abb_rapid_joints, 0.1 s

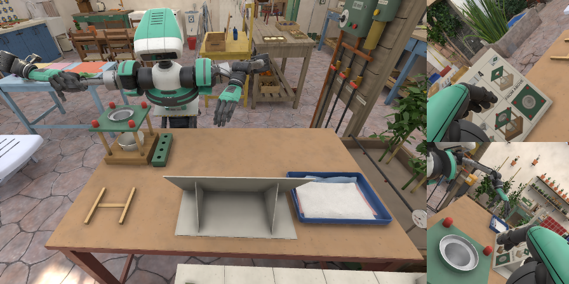R joints 106 80 -57 89 151 -99 -54, 408 -318 347, 1 42 -91, 3 91 42, 96, tips 15 -12 123, 24 105 124, 7 106 125, -10 41 66, -22 39 59. L joints 66 104 -31 127 105 -49 6, 474 295 251, 27 -12 -96, -87 40 -30, 96, tips 15 12 123, 21 -106 124, 4 -106 125, -12 -107 121, -27 -101 104. Torso joints 162. Base. Camera 1163 283 696, -77 -3 -63, -2 100 -3
T_ROB_R: MoveAbsJ [106.3,80.1,-57.3,88.5,151.0,-98.8,-53.8], vmax, fine, tool0;
T_ROB_R: g_MoveTo 96.0;
T_ROB_R: Set_thumb [15.0,-12.3,123.0];
T_ROB_R: Set_index [24.1,105.4,124.4];
T_ROB_R: Set_middle [6.7,105.9,125.4];
T_ROB_R: Set_ring [-9.6,40.6,65.6];
T_ROB_R: Set_little [-21.5,38.6,59.0];
T_ROB_L: MoveAbsJ [65.9,103.8,-30.6,126.8,105.4,-48.6,6.3], vmax, fine, tool0;
T_ROB_L: g_MoveTo 96.0;
T_ROB_L: Set_thumb [15.2,12.2,123.0];
T_ROB_L: Set_index [21.3,-105.6,123.9];
T_ROB_L: Set_middle [3.8,-106.3,125.4];
T_ROB_L: Set_ring [-12.4,-106.8,121.1];
T_ROB_L: Set_little [-27.2,-101.1,103.9];
Set_torso [161.9];
Set_base [0.0,0.0,0.0];

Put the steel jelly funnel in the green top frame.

T_ROB_R: MoveAbsJ [106.1,79.0,-56.9,83.2,149.4,-102.0,-55.5], vmax, fine, tool0;
T_ROB_R: Set_thumb [15.1,-12.5,123.1];
T_ROB_R: Set_index [23.9,104.5,124.5];
T_ROB_R: Set_middle [6.6,106.0,125.3];
T_ROB_R: Set_ring [-9.6,40.6,64.8];
T_ROB_R: Set_little [-21.4,38.6,59.1];
T_ROB_L: MoveAbsJ [68.6,108.7,-35.5,126.9,111.0,-46.2,0.6], vmax, fine, tool0;
T_ROB_L: Set_thumb [15.2,12.0,122.7];
T_ROB_L: Set_index [21.2,-105.7,123.9];
T_ROB_L: Set_middle [4.5,-106.0,125.3];
T_ROB_L: Set_ring [-12.4,-106.7,121.2];
T_ROB_L: Set_little [-27.9,-104.3,101.8];
Set_base [-0.1,0.0,0.0];
